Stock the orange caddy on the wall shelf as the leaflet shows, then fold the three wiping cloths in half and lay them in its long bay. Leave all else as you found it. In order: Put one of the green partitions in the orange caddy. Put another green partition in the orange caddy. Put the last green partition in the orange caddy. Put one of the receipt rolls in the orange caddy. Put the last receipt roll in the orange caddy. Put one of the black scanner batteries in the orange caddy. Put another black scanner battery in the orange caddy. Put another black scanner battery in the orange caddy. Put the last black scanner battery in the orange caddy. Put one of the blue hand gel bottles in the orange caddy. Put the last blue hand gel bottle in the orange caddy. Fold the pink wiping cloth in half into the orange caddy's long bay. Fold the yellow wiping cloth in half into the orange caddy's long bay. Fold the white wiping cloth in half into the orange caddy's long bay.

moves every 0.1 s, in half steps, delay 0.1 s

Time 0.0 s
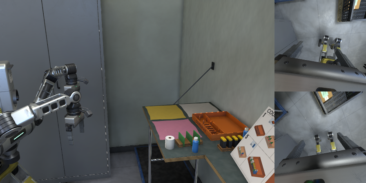C518 R423642498500600500482500402110e372599449 L402626569500600500482500402110e355592619

hold
R500496500 L500496500
R500488500e500488500 L500488500e500488500
R500478500e500476500 L500478500e500476500
R500468500e500466498 L500468500e500466502
R500460500e500460500 L500460500e500460500
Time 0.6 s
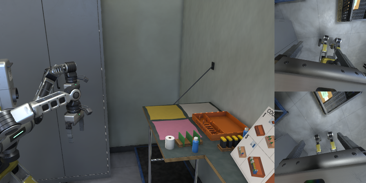C518 R423638498500600500482500402110e372597449 L402622569500600500482500402110e355590619

R500450500e500456502 L500450500e500456498
R500448500e499456504 L500448500e499454496
R500454500e500458502 L500454500e500458498
R500460500e500460500 L500460500e500460500
R500460500e500460500 L500460500e500460500
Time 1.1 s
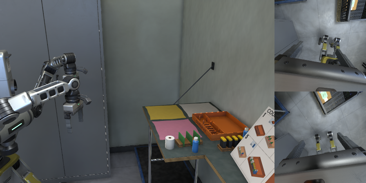C518 R423626498500600500482500402110e372585449 L402609569500600500482500402110e355578619

R500460500e500460500 L500462500e500460500
R500460500e500460500 L500460500e500460500
R500462500e500460500 L500460500e500460500
R500460500e500460500 L500460500e500460500
R500462500e500460498 L500462500e500460500
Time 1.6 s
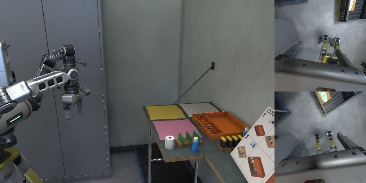C518 R424615498500600500482500402110e372574449 L402599569500600500482500402110e355567619

R500460500e500460500 L500462500e500460500
R500460500e500460500 L500460500e500460500
R500460500e500460500 L500460500e500460500
R500460500e500460500 L500460500e500460500
R500460500e500460500 L500460500e500460500
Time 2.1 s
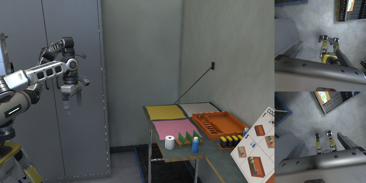C518 R423604498500600500482500402110e372563449 L402588569500600500482500402110e355556619

R500460500e500460500 L500460500e500460500
R500462500e500460498 L500462500e500460500
R500466500e502460498 L500464500e500460502
R500472500e501462496 L500472500e501462506
R500482500e501474496 L500482500e501476504
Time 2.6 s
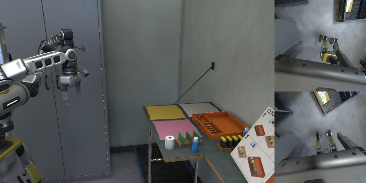C518 R423594498500600500482500402110e372553449 L402577569500600500482500402110e355546619

hold
hold
hold
hold
B500500501
B502500506
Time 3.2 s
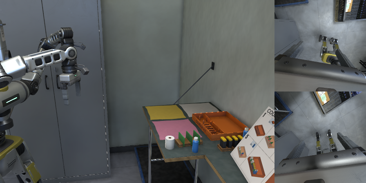C518 R423592498500600500482500402110e372549449 L402576569500600500482500402110e355543619

B505500514
B509500524
R502500502 B512500534
L500500502 B515501543
R500500502 B518501551
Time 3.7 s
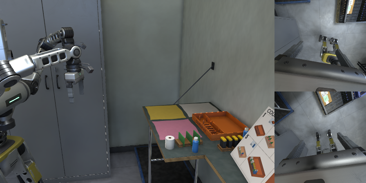C518 R428592505500600500489500401110e380549452 L402576574500600500488500401110e352543621

B521501559
B523501565
B524502570
R500500502 B526502575
L498500502 B527502579
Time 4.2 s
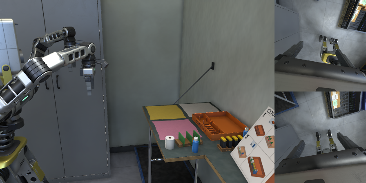C518 R440592530500600500511500401110e405549468 L399576592500600500511500401110e339543626

B528502580
B528502581
B528502581
B528502579
B527502576
